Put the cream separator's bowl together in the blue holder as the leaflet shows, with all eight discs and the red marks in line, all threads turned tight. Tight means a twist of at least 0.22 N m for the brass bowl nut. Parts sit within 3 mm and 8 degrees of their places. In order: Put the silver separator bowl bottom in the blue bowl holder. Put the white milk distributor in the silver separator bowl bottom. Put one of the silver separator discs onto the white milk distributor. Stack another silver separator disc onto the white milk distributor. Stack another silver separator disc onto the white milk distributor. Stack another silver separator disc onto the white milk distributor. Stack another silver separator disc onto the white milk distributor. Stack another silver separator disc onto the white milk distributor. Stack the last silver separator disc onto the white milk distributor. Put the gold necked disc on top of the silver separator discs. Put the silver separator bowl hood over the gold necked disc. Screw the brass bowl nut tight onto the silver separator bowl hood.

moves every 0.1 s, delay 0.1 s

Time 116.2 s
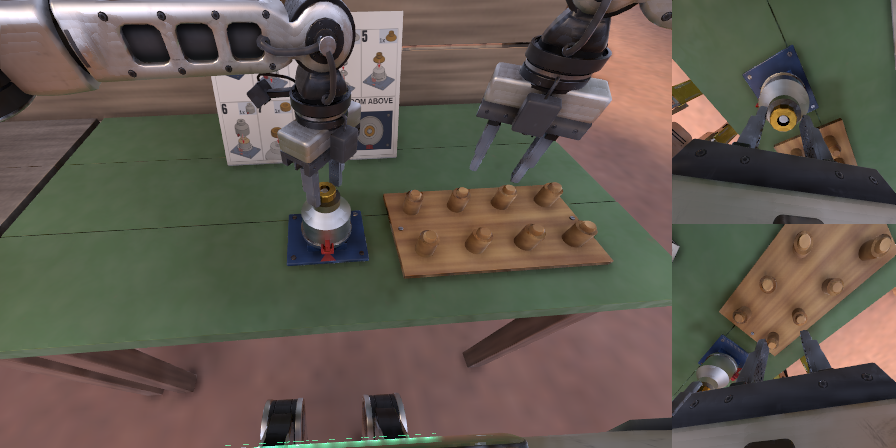C551 R557563326500600500589500455045e613513281 L494574327500600500546500589046e426516303 E497552

hold
hold
L500499501500500500479
hold
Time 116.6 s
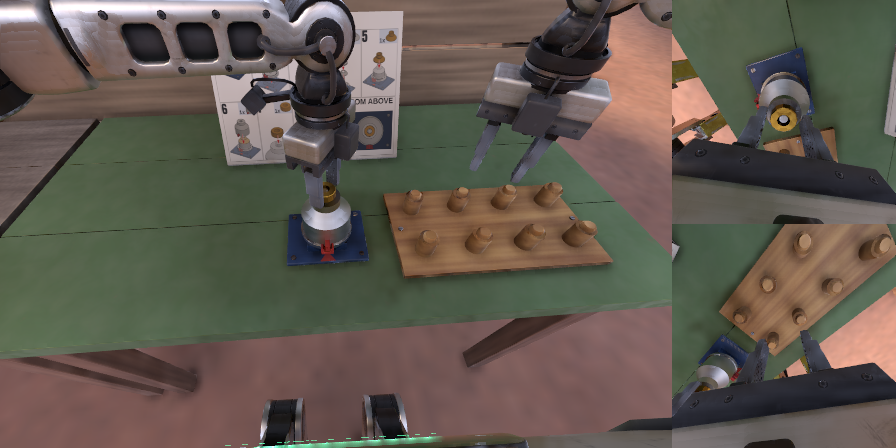C551 R557563326500600500589500455045e613513281 L494574327500600500542500591046e426516303 E497552

L500500500
hold
L501500500500504500500
L501500500500523500500
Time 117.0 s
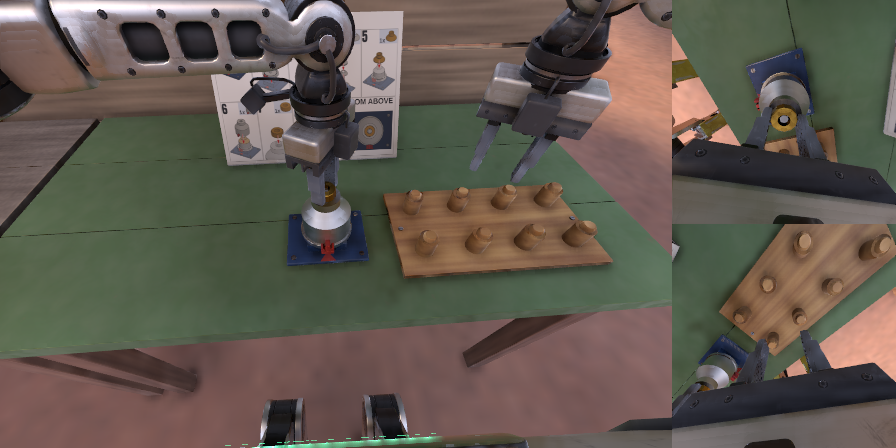C551 R557563326500600500589500455045e613513281 L494574327500600500542500591034e426516303 E497552

L500500500500543500500
L500500500500552500500
L500501500500554500500
L500501500500554500500
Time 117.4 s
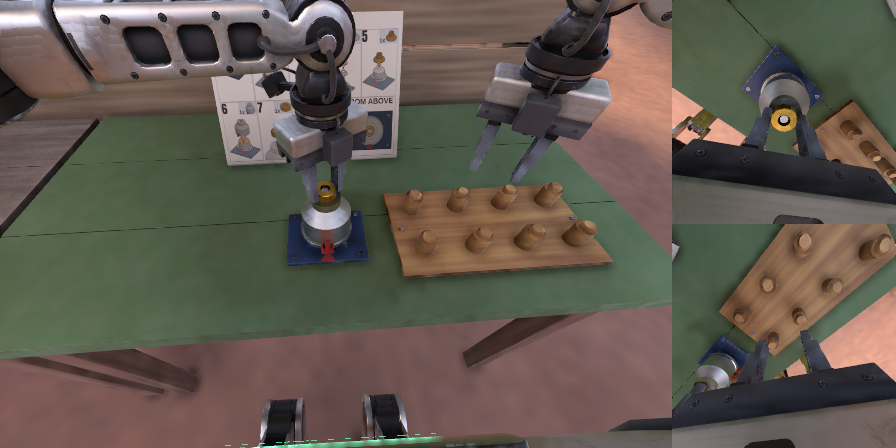C551 R557563326500600500589500455045e613513281 L494574327500600500587500550034e426518303 E497552

L500500500500554500500
L500500500500555500500
L500500501500555500500
L500500501500554500500
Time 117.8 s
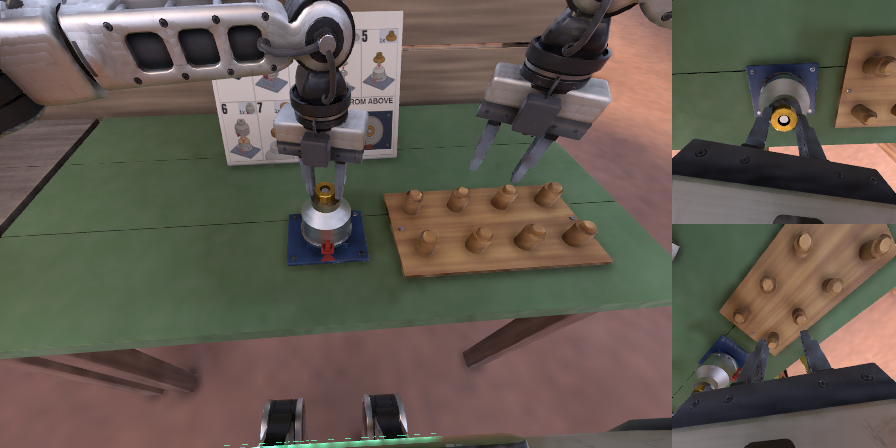C551 R557563326500600500589500455045e613513281 L494574327500600500593500462034e426520304 E497552

L500500501501554500500
L500500500501554500500
L500500501501555500500
L500500501501555500500
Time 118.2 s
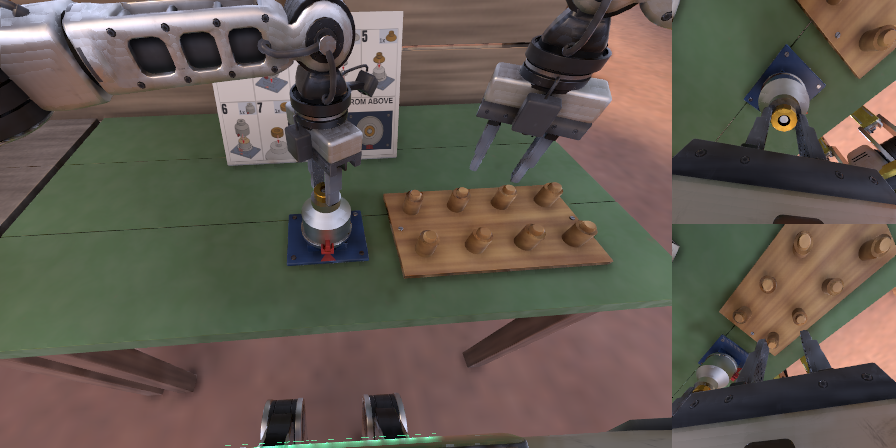C551 R557563326500600500589500455045e613513281 L494574326500600500546500411034e426521304 E497552

L501500501501554500500e500500500
L501500501501554500500
L501500501501554499500
L501500501501555499500
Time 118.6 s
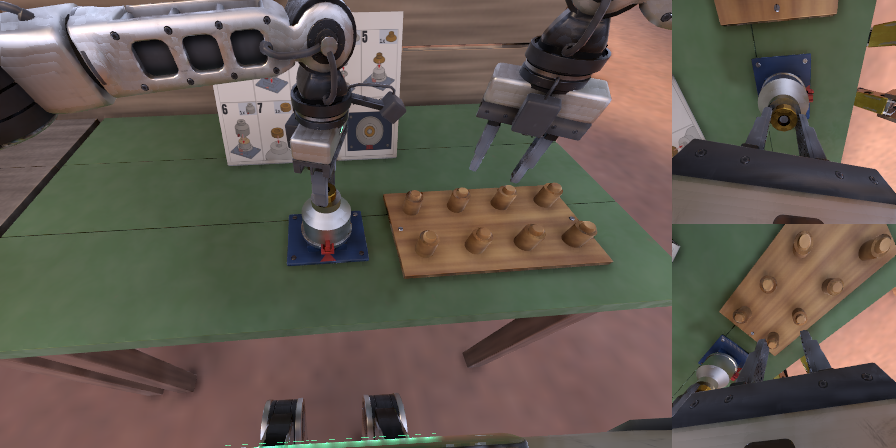C551 R557563326500600500589500455045e613513281 L494575327499600499459499409034e426522304 E497552

L501500501501555499500
L501500501501554499500
L501500501501554499500
L501500501501555499500
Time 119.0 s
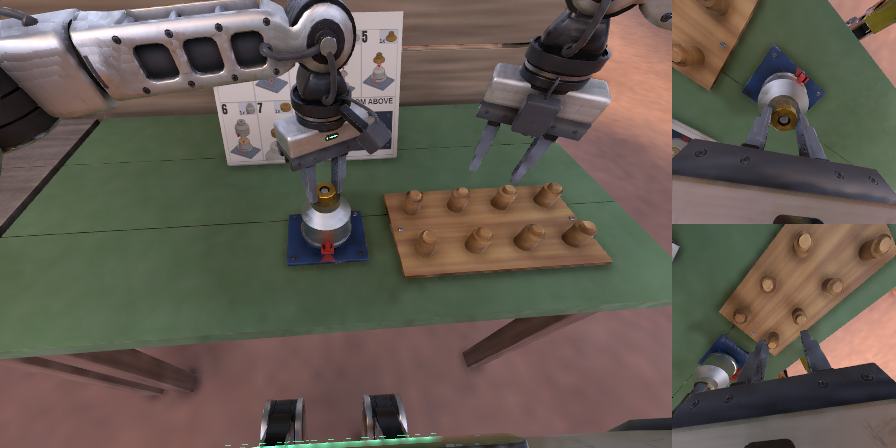C551 R557563326500600500589500455045e613513281 L494575327499600500410499457034e426523304 E497552

L501500501500555499500
L501500501500554499500
L501500500500554499500
L501500500501555499500
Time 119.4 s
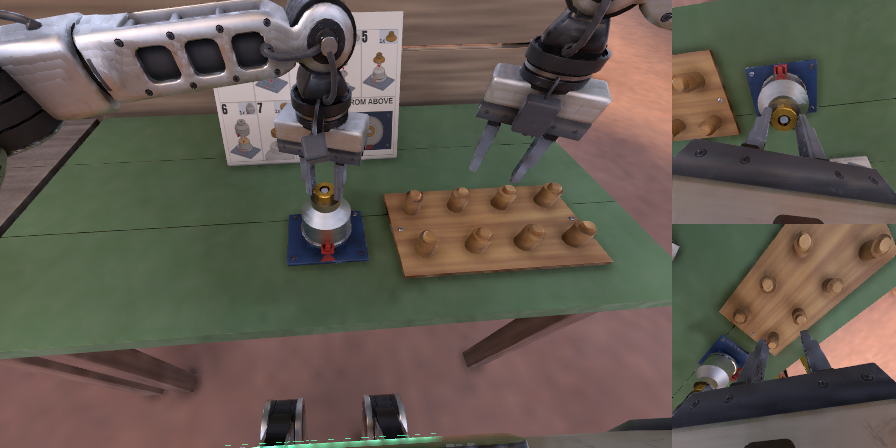C551 R557563326500600500589500455045e613513281 L494575327499600499406499535034e426524304 E497552

L501500500500551499500
L501500500500532499500
hold
L501500500500502499500
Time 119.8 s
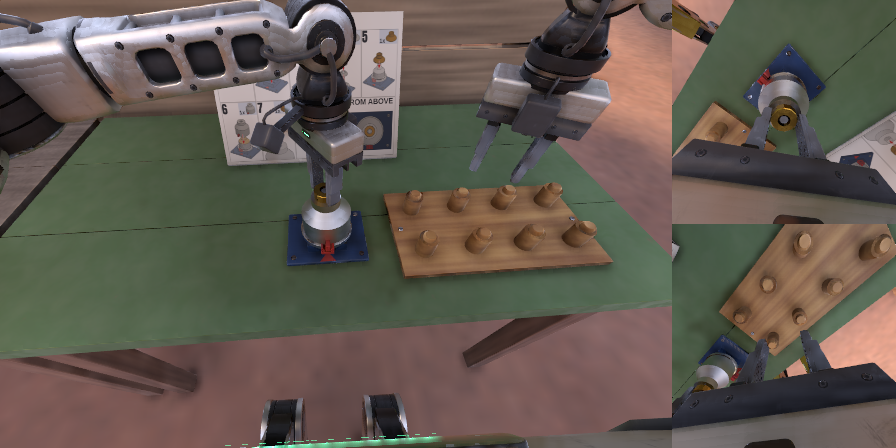C551 R557563326500600500589500455045e613513281 L494575327499600500442500581034e426524304 E497552

hold
hold
L501500500500500499512
hold
hold
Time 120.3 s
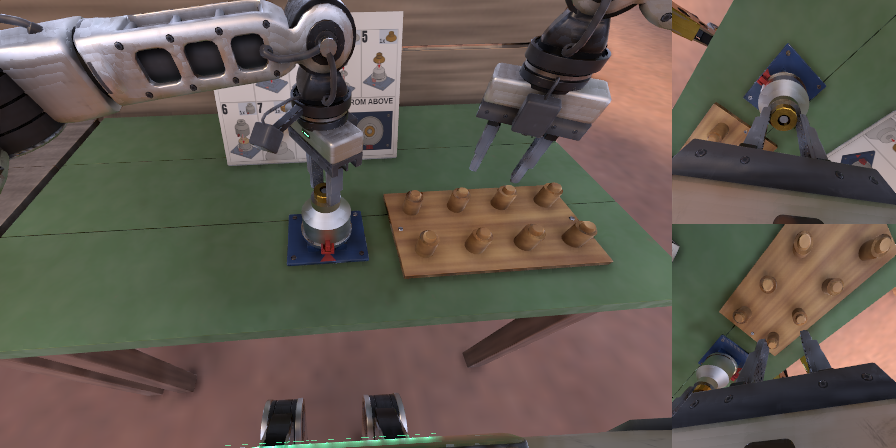C551 R557563326500600500589500455045e613513281 L494575327500600500442500582047e426524304 E497552

hold
L499500500500496500500
L500500500500478500500
L500500500500458500500e501494500
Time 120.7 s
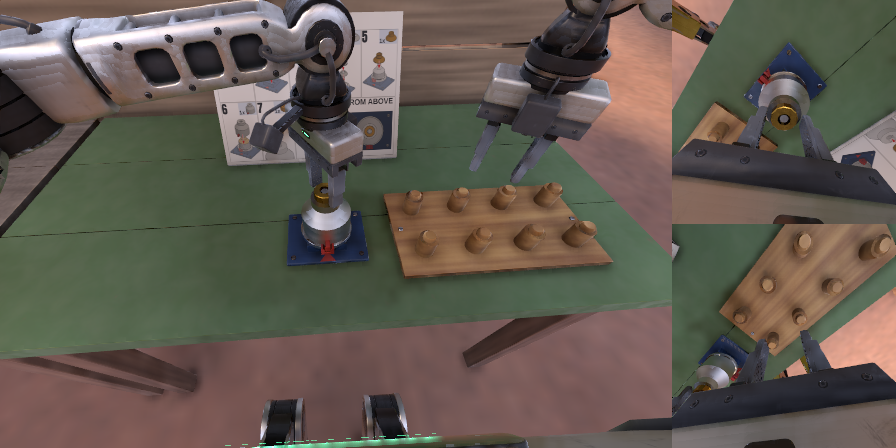C551 R557563326500600500589500455045e613513281 L494575327500600500441500580046e426524304 E497552

L500500500500449500500
L500500500500448500500
L500500500500447500500
L500500500500447500500
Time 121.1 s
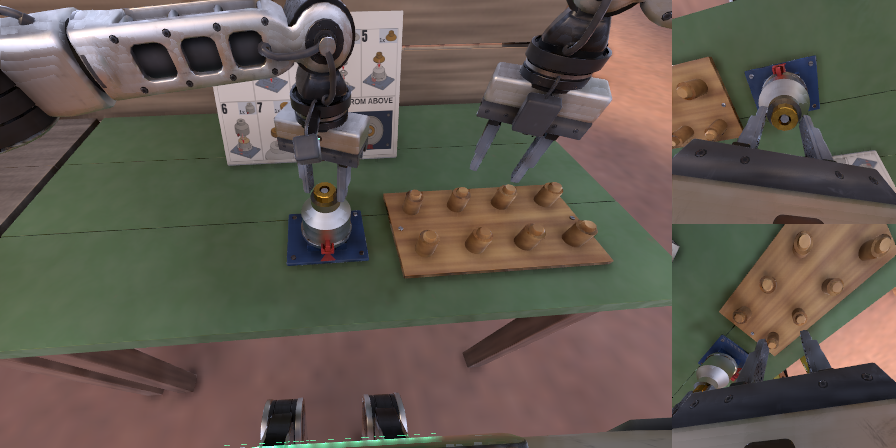C551 R557563326500600500589500455045e613513281 L494575327500600500401500515046e426522304 E497552

L500500500500447500500
L500500500500447500500
L500500500500447500500
L500500500500447500500
